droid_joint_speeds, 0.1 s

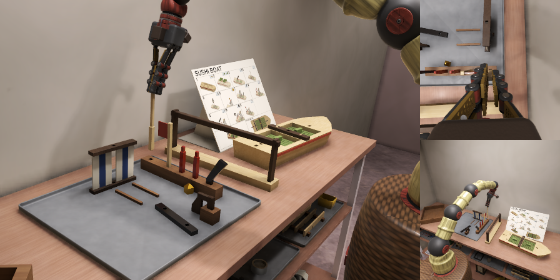R joints 11 45 13 48 19 76 -98, 816 -68 262, 5 31 -95, 99 -14 0, 6. Torso joints 249. Camera 133 919 562, 42 -84 -35, -88 -47 8

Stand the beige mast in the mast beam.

[0.13, 0.05, -0.22, -0.25, -0.02, 0.34, 0.17, 1.00, 0.000]
